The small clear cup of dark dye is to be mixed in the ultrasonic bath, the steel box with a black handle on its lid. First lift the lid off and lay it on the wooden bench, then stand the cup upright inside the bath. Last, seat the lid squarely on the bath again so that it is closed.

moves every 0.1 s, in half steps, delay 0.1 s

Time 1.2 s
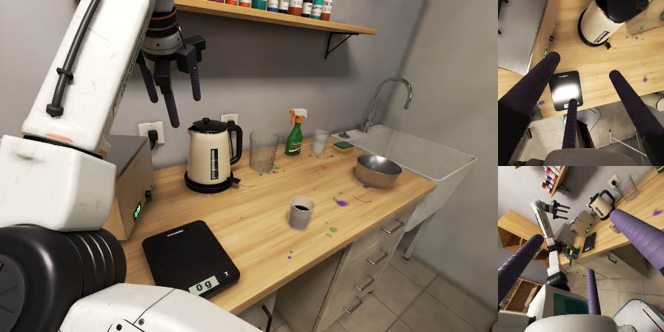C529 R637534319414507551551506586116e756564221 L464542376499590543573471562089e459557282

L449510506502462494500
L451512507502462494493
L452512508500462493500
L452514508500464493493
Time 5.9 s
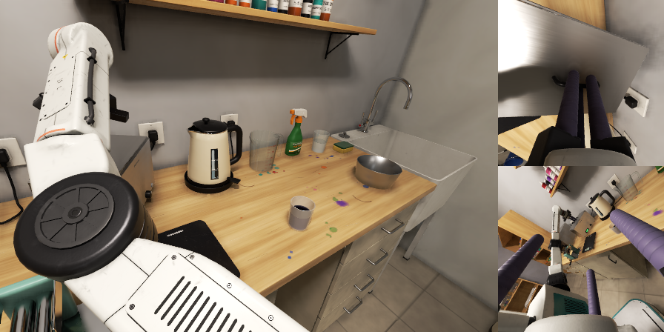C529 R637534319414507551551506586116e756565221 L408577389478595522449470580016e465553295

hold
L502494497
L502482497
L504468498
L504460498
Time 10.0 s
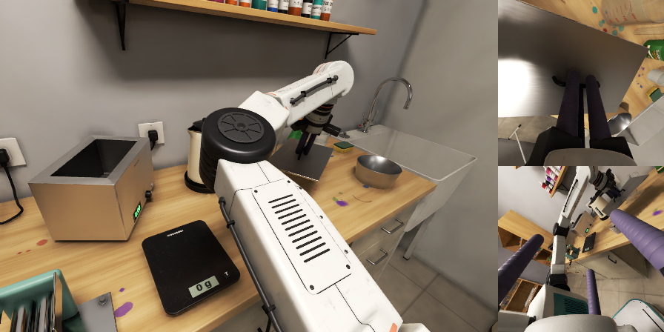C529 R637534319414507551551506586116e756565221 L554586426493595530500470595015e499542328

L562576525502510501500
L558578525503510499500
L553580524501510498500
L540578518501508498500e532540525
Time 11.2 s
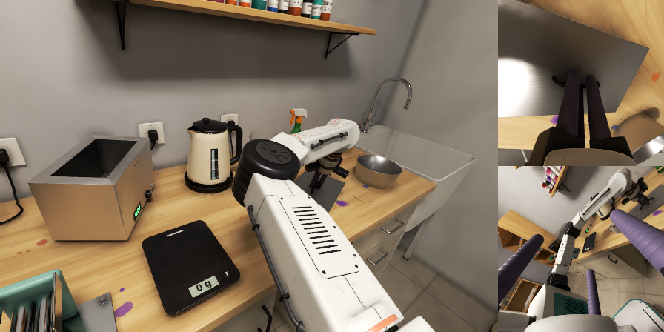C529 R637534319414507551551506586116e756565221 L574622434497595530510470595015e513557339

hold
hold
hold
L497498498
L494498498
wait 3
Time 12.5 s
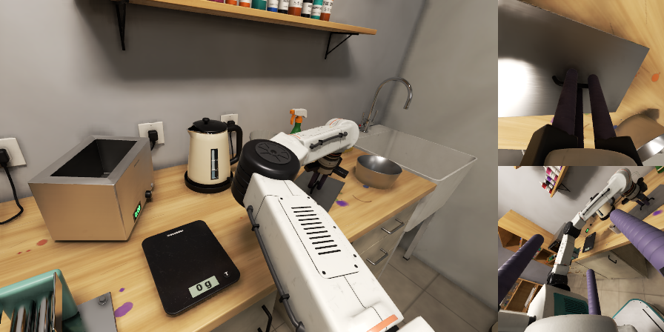C529 R637534319414507551551506586116e756565221 L573622434497595530510470595022e513557339

L499484494
L498466485499504502507
L496446469498508503500
L493434451495514504525e477472483
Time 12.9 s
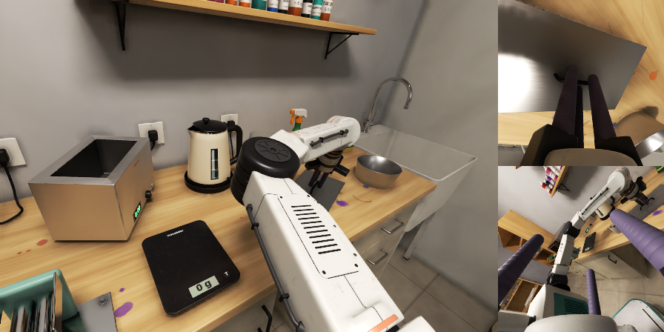C529 R637534319414507551551506586116e756565221 L573619433496595530511470595022e512555338

L485440434490522508500e470480481
L476452421489526510519
L469462417488528511500
L465466417485528512519
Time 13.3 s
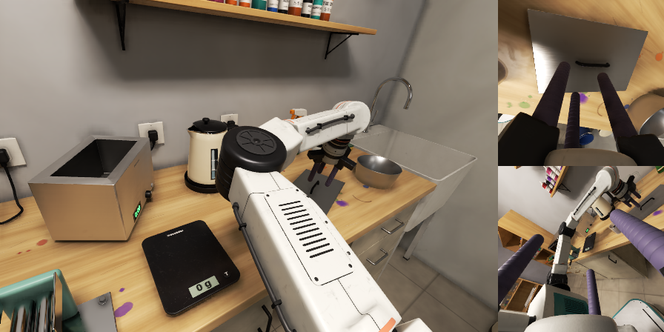C529 R637534319414507551551506586116e756565221 L570606420496596526527476593063e504550333

L462470417485530512500e460488470
L458474417486530510519e456494468
L454474415486528510500e457494466
L455474417486526510500e460494466
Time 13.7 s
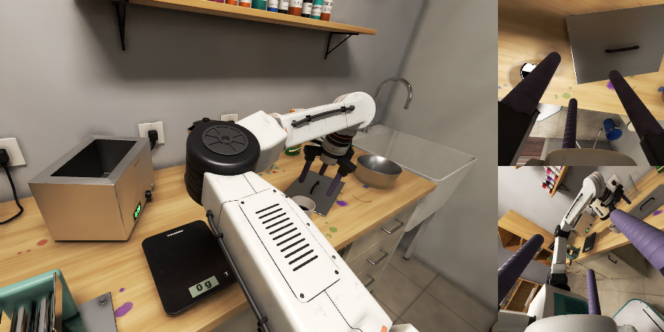C529 R637534319414507551551506586116e756565221 L562600402493598519549487586098e493546325

L459478422488524511500e464498468
L466484434490518508500
L477490455492510505500
L485494474
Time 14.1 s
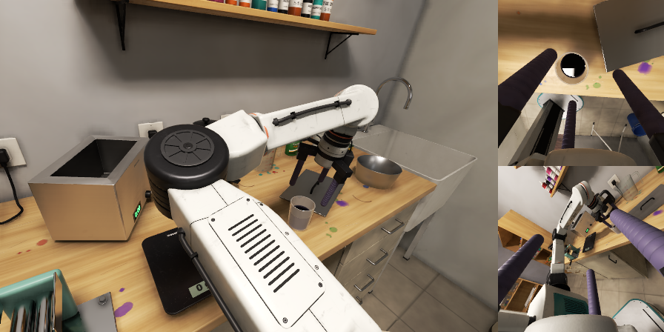C529 R637534319414507551551506586116e756565221 L553595385489598514564496577099e483546317

L493498489
hold
hold
hold
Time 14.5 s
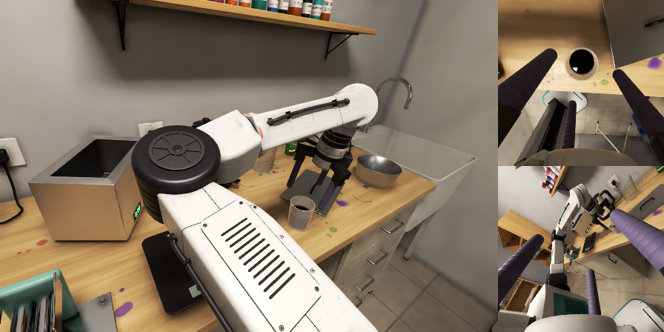C529 R637534319414507551551506586116e756565221 L551595382488598513565498576099e482546315

L498508499
L494520501500500500496
L492534505
L490546505500500500490
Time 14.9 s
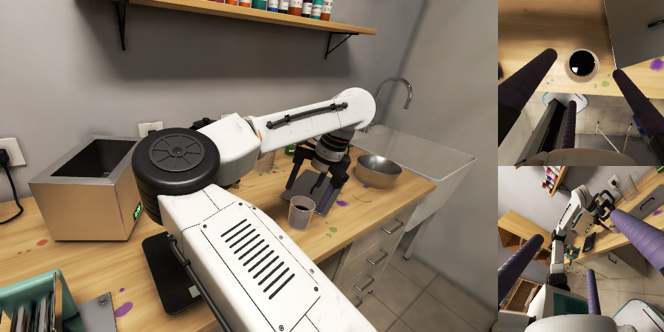C529 R637534319414507551551506586116e756565221 L551598383488598512565498576096e481547315

L490550505
L492550505
L496538502e497524505
L497524501
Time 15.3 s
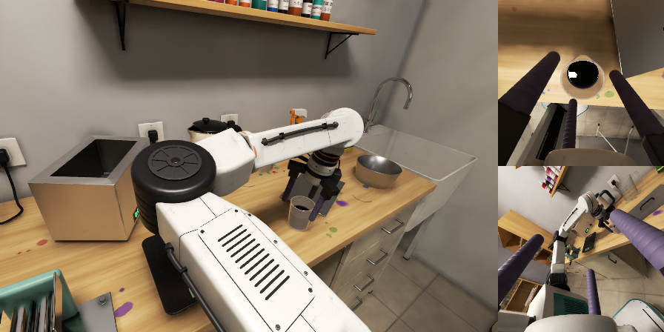C529 R637534319414507551551506586116e756565221 L549609384488599512565499576089e480551315

L497510501
L498502499500500500497
L499498497
hold
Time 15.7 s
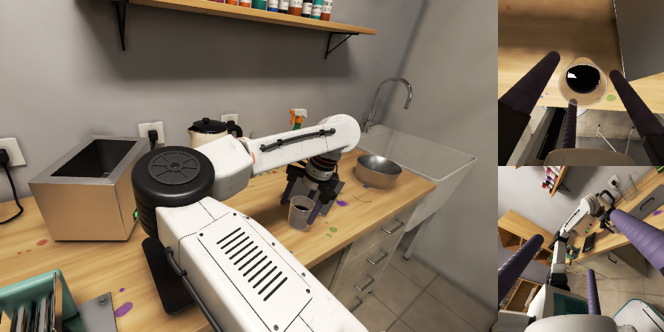C529 R637534319414507551551506586116e756565221 L548612385488599512565499576087e480554316

L501498498501500498475
hold
hold
L499496497
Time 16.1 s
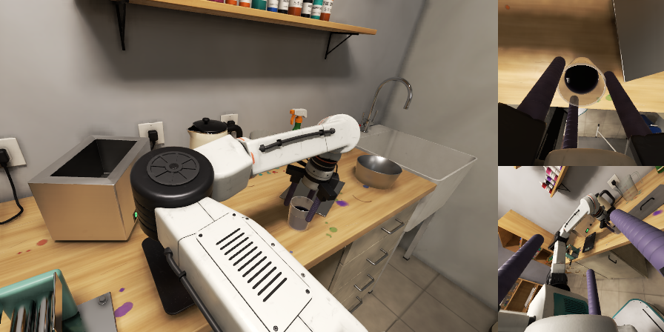C529 R637534319414507551551506586116e756565221 L549612385488599512565498576071e479554316

L499490497
L498478499
L501464498
L501454498
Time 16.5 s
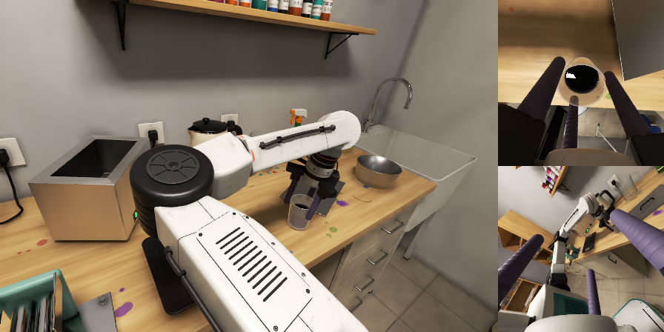C529 R637534319414507551551506586116e756565221 L548609385488599512565498576071e479553315

L499460497
L499472497
L498486499
hold
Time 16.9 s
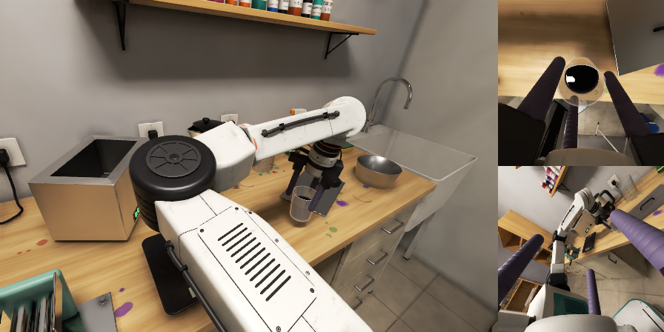C529 R637534319414507551551506586116e756565221 L549602385488599512565498576071e480549315

hold
hold
hold
hold
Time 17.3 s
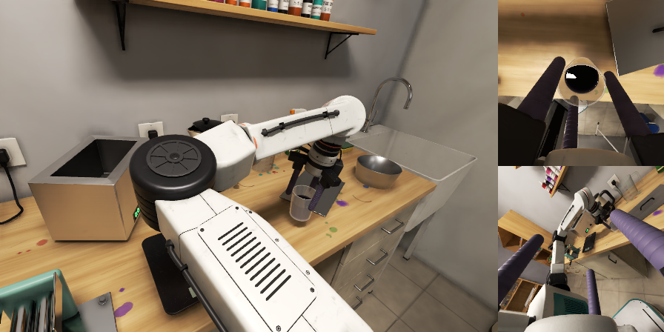C529 R637534319414507551551506586116e756565221 L548602385488599512565498576071e480549315

L502498497
hold
hold
hold
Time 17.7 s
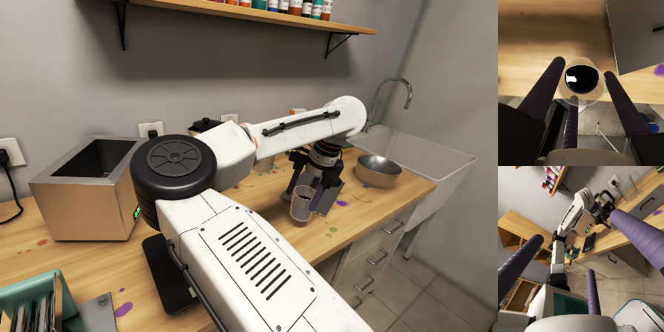C529 R637534319414507551551506586116e756565221 L549602385488599512565498576071e480549315

L489494498
L476490497
L455484496
L435480495502498501500e472516473
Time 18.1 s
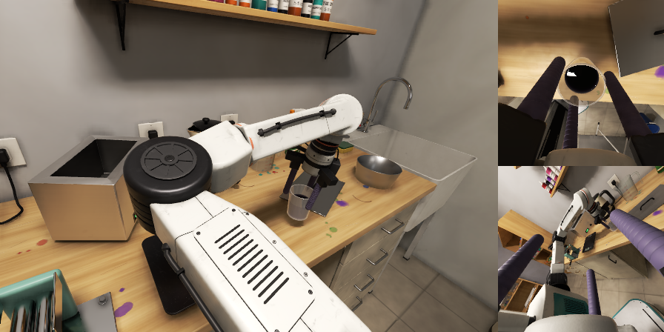C529 R637534319414507551551506586116e756565221 L545601385488599512565498576070e479549314

L419472494499496502500e466518464
L410468493499496502500
L409464495500494500500
L410462493500494500500
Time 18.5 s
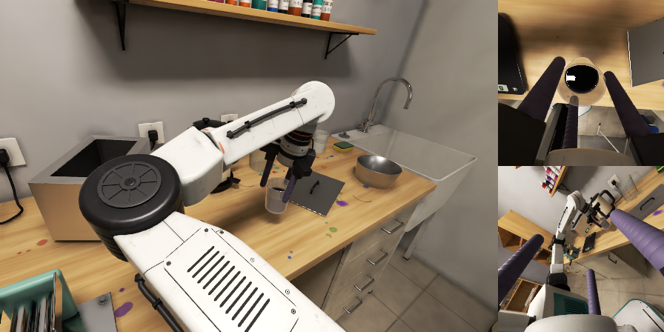C529 R637534319414507551551506586116e756565221 L527595384488599512563498578071e471553306

L410460493499494502500
L410460493501494503500
L412458494501494503500
L412456494499494502500
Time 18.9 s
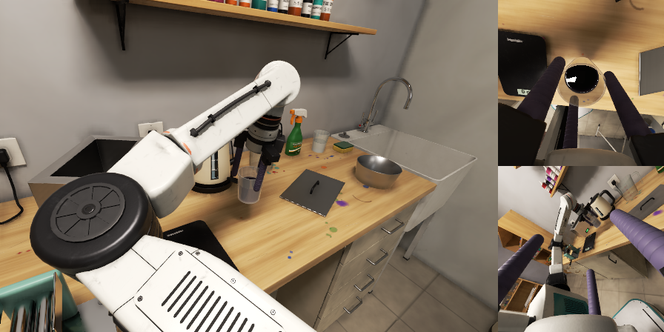C529 R637534319414507551551506586116e756565221 L507587383487598512559498580071e466555297

L412454494499494502500
L412454494502494501500e493506489
L412456494502492501500
L412458494499492502500
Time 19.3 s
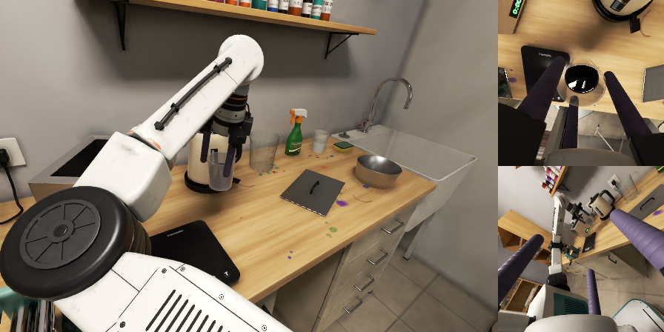C529 R637534319414507551551506586116e756565221 L487578382487599511556498583070e463556292

L412458494499494502500
L413458492502494501500
L411460491501494503500e502484494
L410464493501494503500e504478498
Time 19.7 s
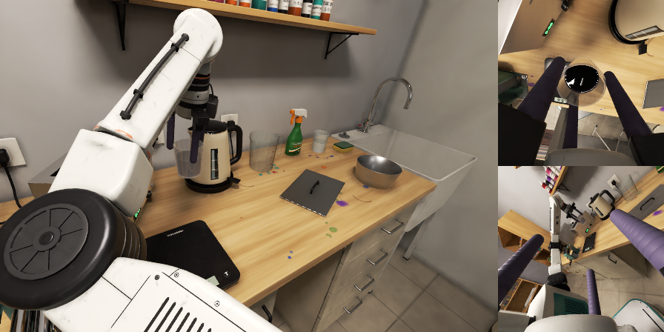C529 R637534319414507551551506586116e756565221 L466569381487599510551498586070e462555290

L410466493502494501500e504476500
L408470492501494503500e507478504
L405474493501494503500
L407478494501494503500
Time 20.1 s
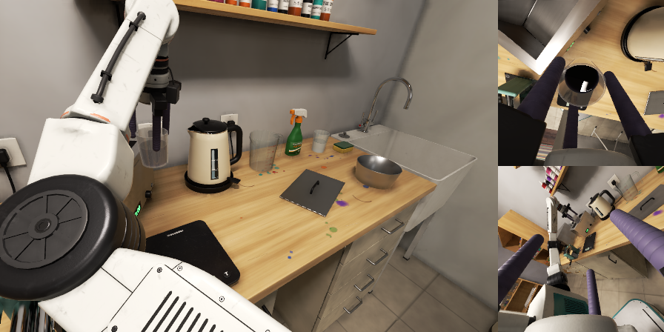C529 R637534319414507551551506586116e756565221 L445563380486599509547498588071e463551290

L407486494501494503500
L407494494501494503500
L416500494
L429506496
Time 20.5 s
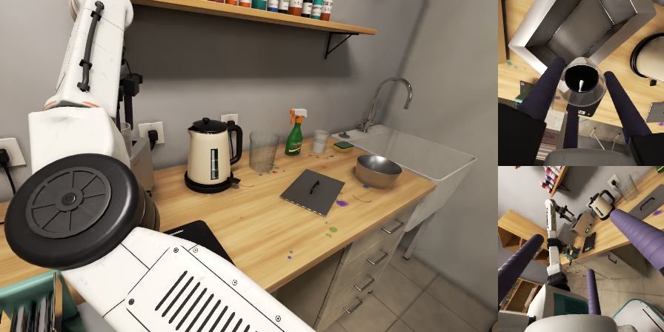C529 R637534319414507551551506586116e756565221 L424562379486599508544499590070e466547294

L453506496
L473504497
L489500498
L499496497502498501500
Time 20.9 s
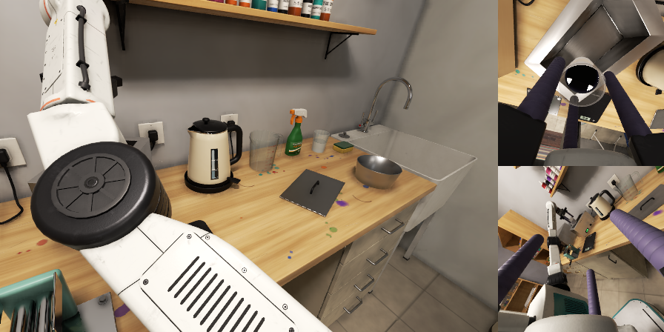C529 R637534319414507551551506586116e756565221 L414564379485599508543499590070e469545298

hold
hold
hold
hold
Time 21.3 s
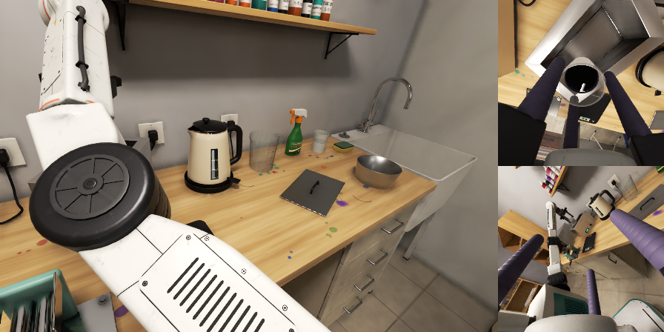C529 R637534319414507551551506586116e756565221 L414564379485598509543498590070e469545298

L504494498
L506494499
hold
hold
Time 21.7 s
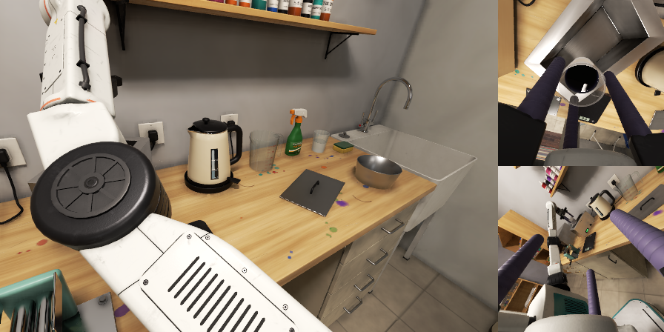C529 R637534319414507551551506586116e756565221 L415564379485598509543498590070e469545298

hold
L500506496
L498520496
L493544496
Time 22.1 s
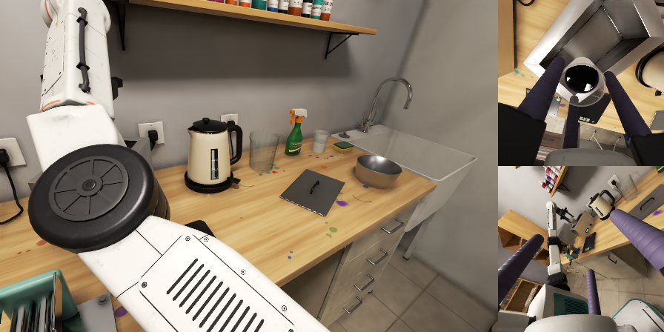C529 R637534319414507551551506586116e756565221 L414566379485598509543499590070e468546298

L492564497
L492578497
L495582497
L499574497
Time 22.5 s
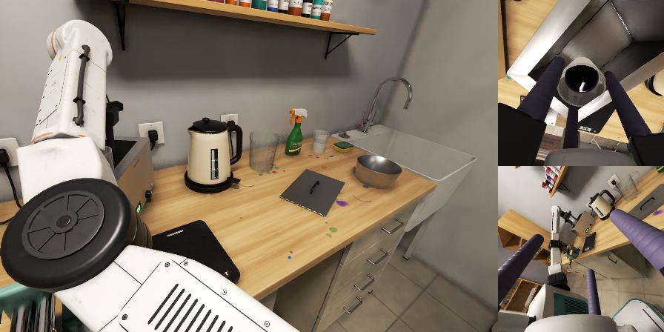C529 R636534319414507551551506586116e756565221 L412581379485598509543499590070e464554293

L502560497
L504540498
L502526497
L502516497
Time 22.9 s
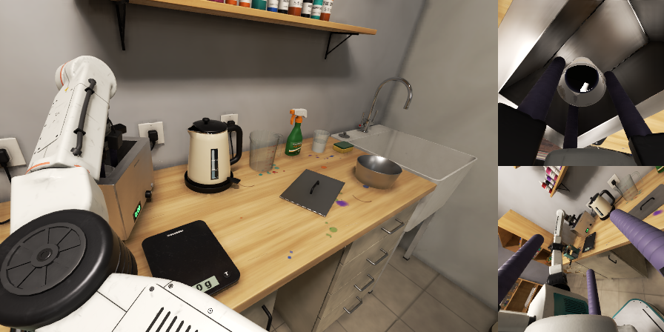C529 R637534319414507551551506586116e756565221 L412594379485598509543499590070e460561288

L502512497
L502506497
hold
hold
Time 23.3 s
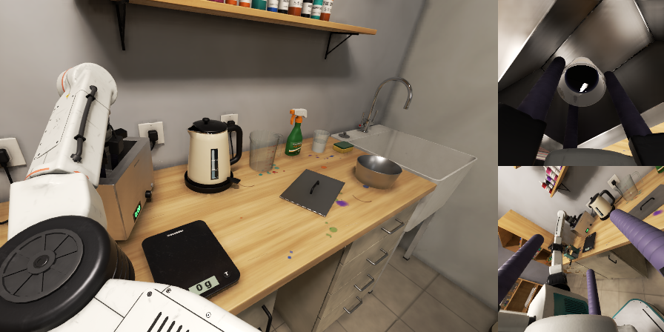C529 R637534319414507551551506586116e756565221 L412597379485598509543498590070e460562287

L501502498500500500510
hold
hold
hold
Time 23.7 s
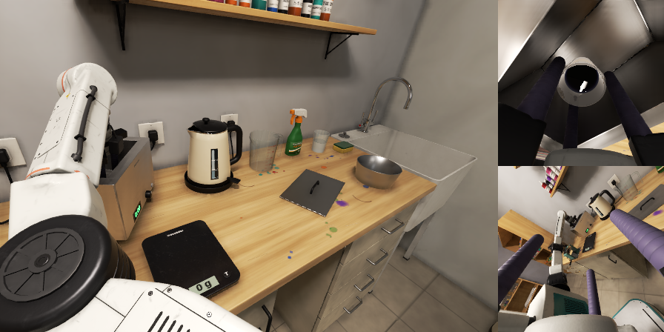C529 R637534319414507551551506586116e756565221 L412597379485599509543498590078e460562287

L502494497
L505480496
L508464495
L511440493
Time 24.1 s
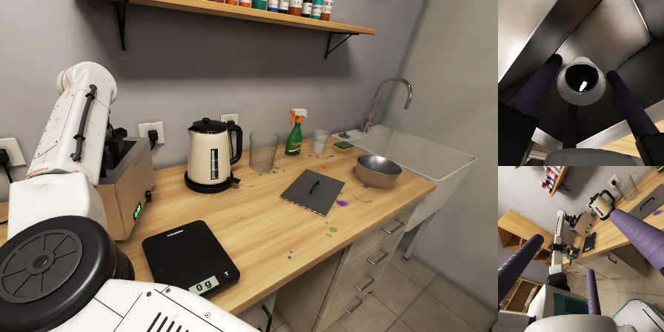C529 R637534319414507551551506586116e756565221 L413595379485598509543498590081e460562287

L514422490e510478518
L515418491
L520430494
L541444502
